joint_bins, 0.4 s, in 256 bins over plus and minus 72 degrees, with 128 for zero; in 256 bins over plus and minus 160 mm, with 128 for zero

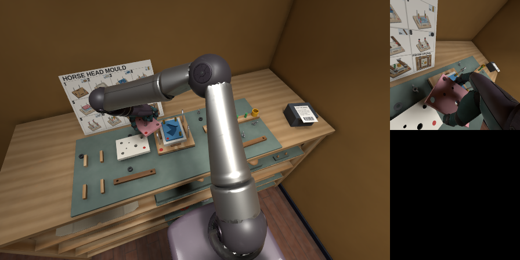R joints 4 52 57 84 -74 90 129, 562 172 165, -1 1 -100, 45 -90 -1, 79, tips 14 2 124, 24 96 125, 6 96 125, -10 43 56, -22 42 51. Torso joints 712. Base. Camera 15 130 751, 59 -20 -78, -32 -95 0

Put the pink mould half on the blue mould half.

139 127 124 122 139 137 140 170 128 128 128 128 128 128 128 128 128 128 128 128 128 128 128 128 128 128 128
